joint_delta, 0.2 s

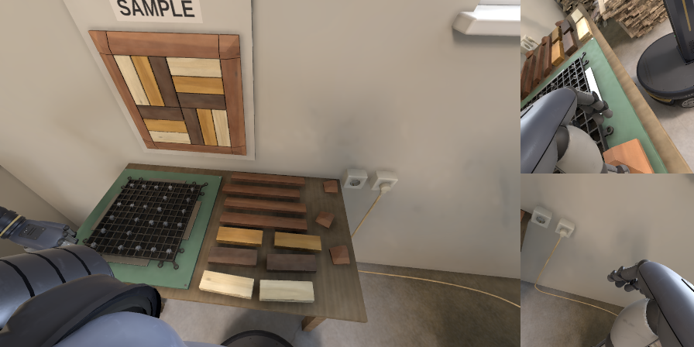R joints 102 95 -69 134 -92 85 -141, 380 -360 386, 0 0 -100, 100 0 0, 96, tips 15 -12 123, 21 106 124, 4 106 125, -13 107 122, -28 104 102. L joints -52 51 55 67 102 -101 -125, 116 633 54, 2 -3 -100, -31 95 -4, 63, tips 15 -7 125, 24 -85 125, 6 -85 125, -10 -41 65, -21 -40 59. Torso joints 764. Base. Head 24 47. Camera 123 32 656, 62 28 -73, 41 -91 0

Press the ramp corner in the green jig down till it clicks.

R500498501501500501502500 L513491481507495512503501t500500500i500500500m500500500r500501501l500501501 B500500500
